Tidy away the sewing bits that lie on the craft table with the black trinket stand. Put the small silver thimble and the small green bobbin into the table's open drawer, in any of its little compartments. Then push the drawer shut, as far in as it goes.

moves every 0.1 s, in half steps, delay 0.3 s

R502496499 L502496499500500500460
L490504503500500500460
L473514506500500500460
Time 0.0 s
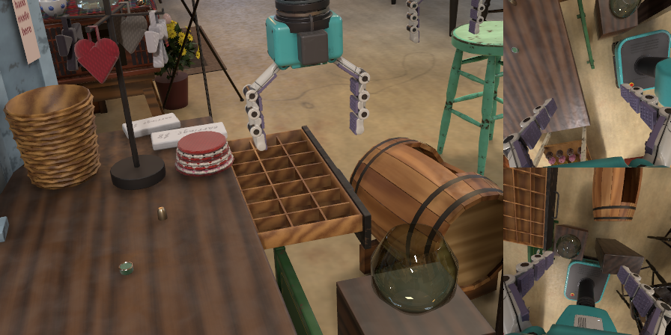C527 R589598573500600500598500520116e654507493 L511588441500600500598500520116e608485430

L446532513500500500460
L419546521500500500460
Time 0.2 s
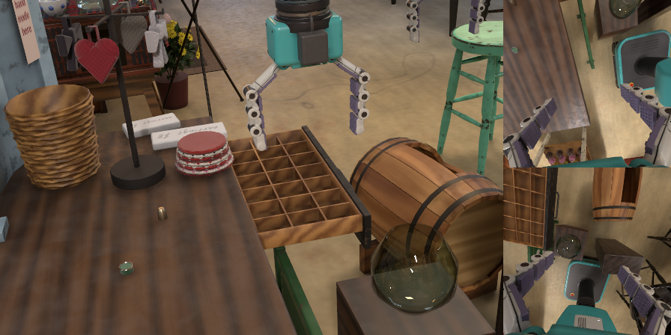C527 R589598573500600500598500520116e654507493 L511588441500600500598500520107e607485430

L399556527500500500476
L390562529
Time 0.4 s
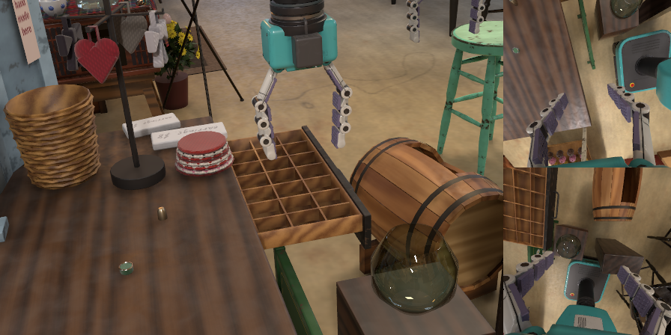C527 R589598573500600500598500520116e654507493 L507590442500600500598500520066e602485430

L386566530
L386566530
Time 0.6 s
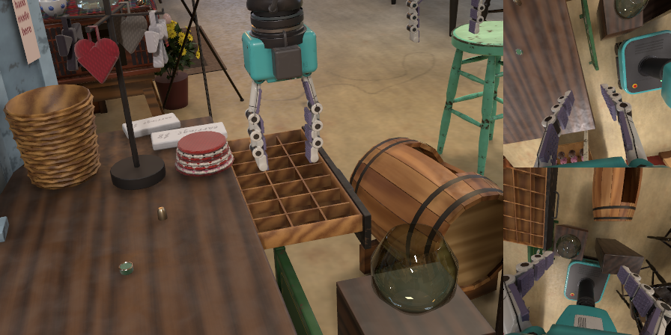C527 R589598573500600500598500520116e654507493 L499595445501600500598499520042e591486432

L384566531
L384566531
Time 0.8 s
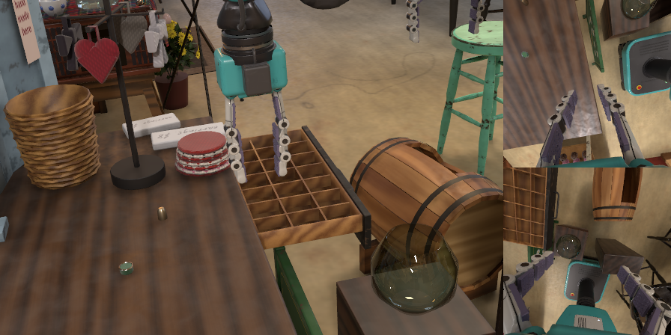C527 R589598573500600500598500520116e654507493 L489601448501600500598499520042e580488434

L384566531
L384566531
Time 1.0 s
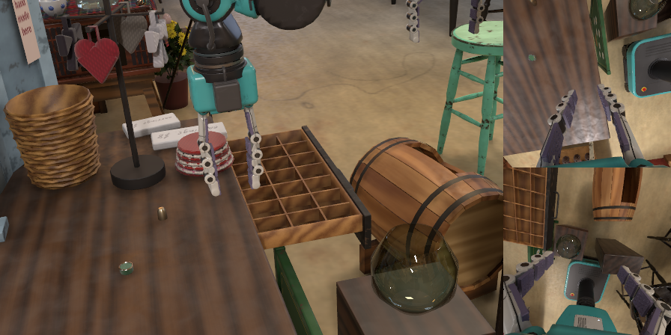C527 R589598573500600500598500520116e654507493 L480607450501600500598499520042e568492436

L384566531
L384566531
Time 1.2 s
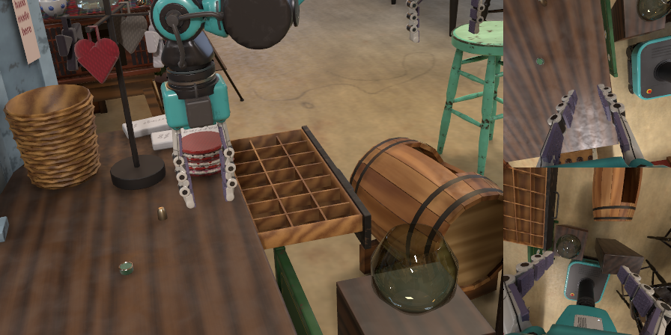C527 R589598573500600500598500520116e654507493 L470612453501600500598499520042e558498438

L388566530
L394562528
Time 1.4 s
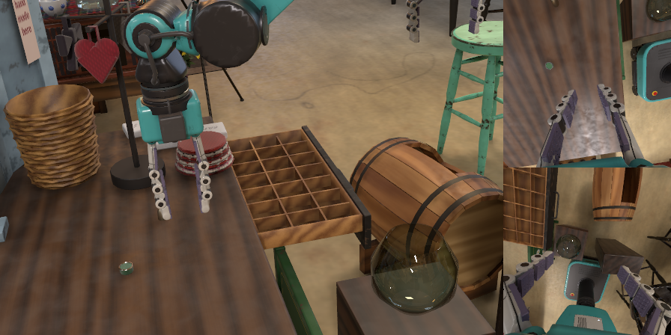C527 R589598573500600500598500520116e654507493 L460618456501600500598499520042e549504440

L409552524501500504500
L428538518
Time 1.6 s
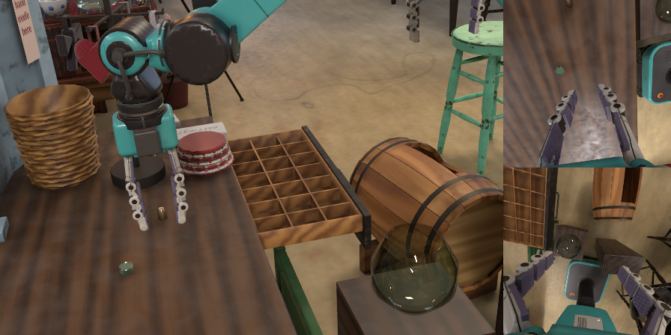C527 R589598573500600500598500520116e654507493 L451624459501600500598499520042e541512442

L453522511
hold
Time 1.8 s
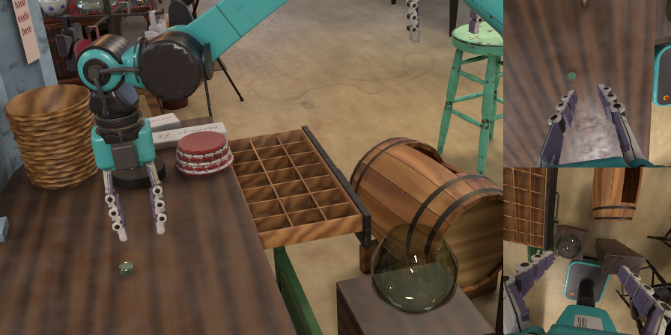C527 R589598573500600500598500520116e654507493 L442629461501600500598499520042e534520443

L492502502
L500498500
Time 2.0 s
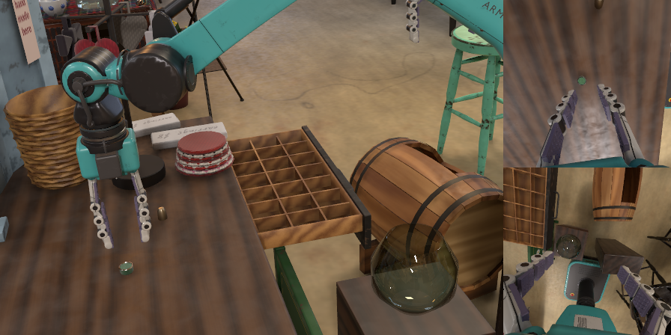C527 R589598573500600500598500520116e654507493 L437632463501600500598499520042e531525444

hold
hold
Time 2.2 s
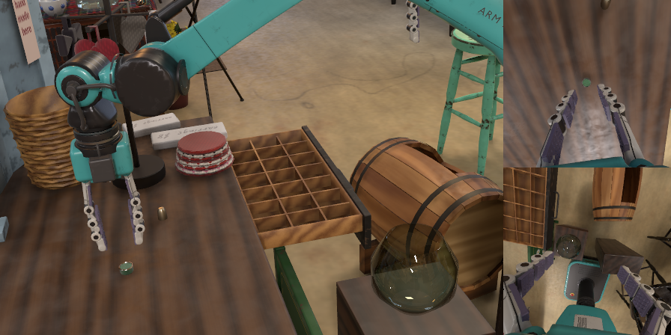C527 R589598573500600500598500520116e654507493 L436633463500600500598500520042e530526444

hold
hold
L503492497
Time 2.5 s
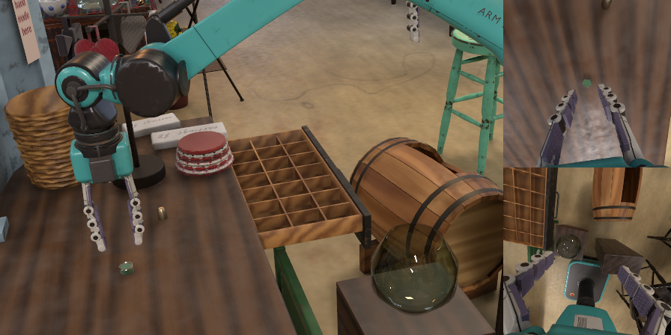C527 R589598573500600500598500520116e654507493 L436633463500600500598500520042e530526444

L503490497
hold
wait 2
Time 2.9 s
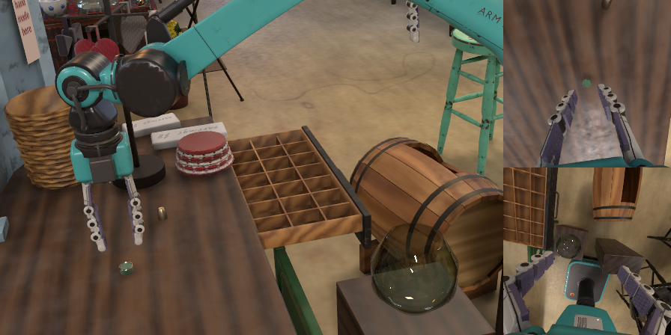C527 R589598573500600500598500520116e654507493 L436633463500600500598500520042e530526444

L502512501
L501530502
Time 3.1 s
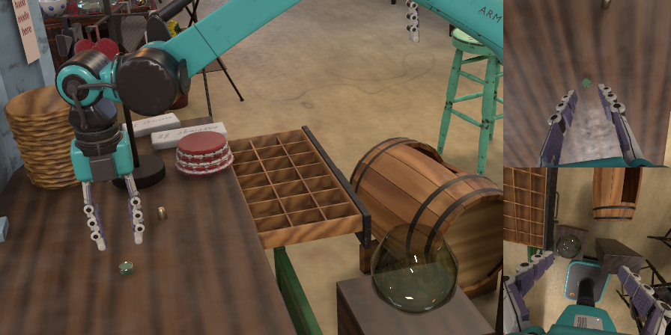C527 R589598573500600500598500520116e654507493 L436632463500600500598500520042e531525444

L501550504
L501560502
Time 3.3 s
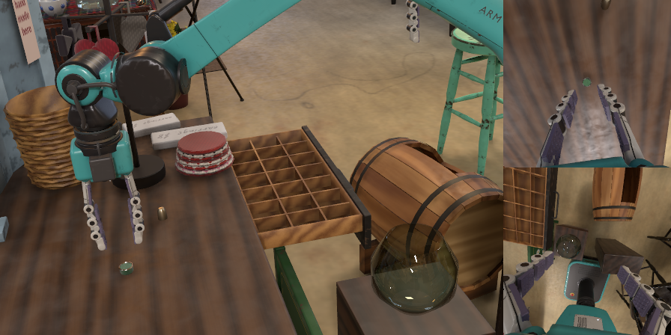C527 R589598573500600500598500520116e654507493 L436633463500600500598500520042e530526444

L501556502
L502544499
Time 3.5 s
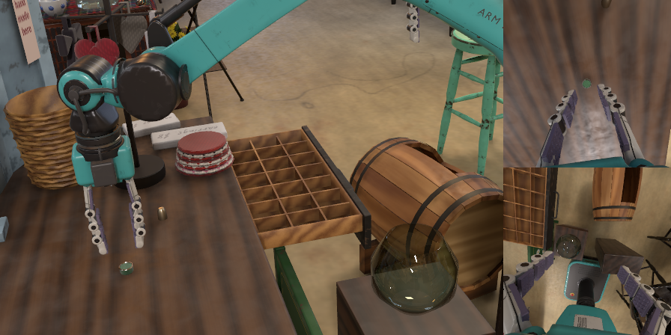C527 R589598573500600500598500520116e654507493 L436637463500600500598500520042e529528445

L502526499
hold
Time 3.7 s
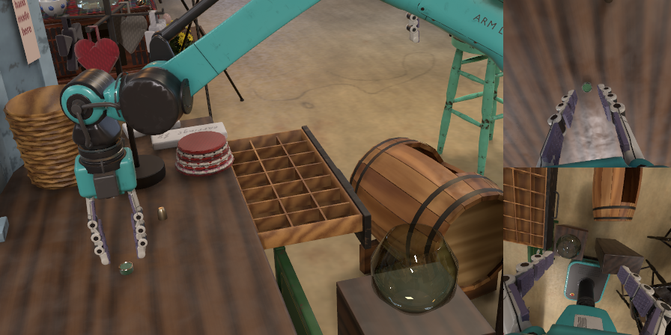C527 R589598573500600500598500520116e654507493 L436642464500600500598500520042e527531445

hold
hold
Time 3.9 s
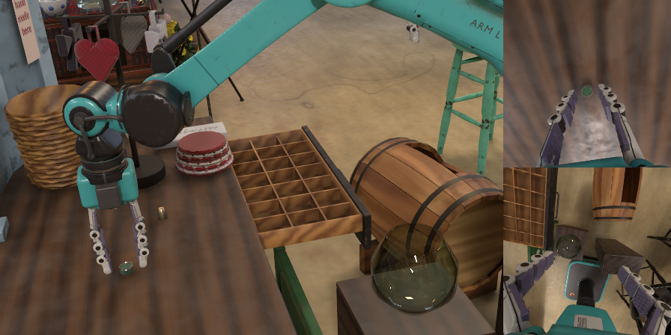C527 R589598573500600500598500520116e654507493 L436645464500600500598500520042e527533445

hold
L502496499500500500460
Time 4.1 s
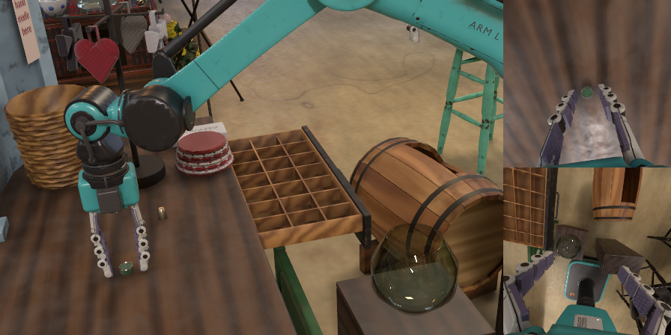C527 R589598573500600500598500520116e654507493 L436646464500600500598500520042e526533445

L502496499500500500460
L502496499500500500460
L502494499500500500465
hold
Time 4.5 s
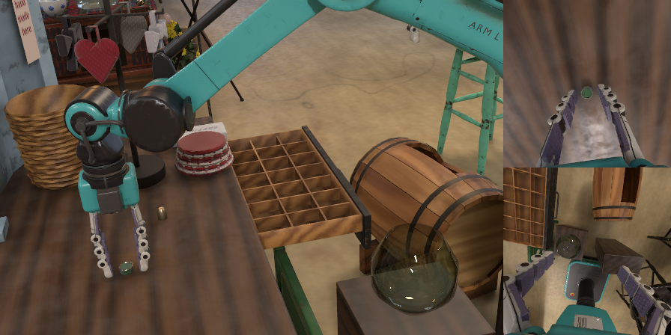C527 R589598573500600500598500520116e654507493 L436646464500600500598500520041e526533445

hold
L502484499
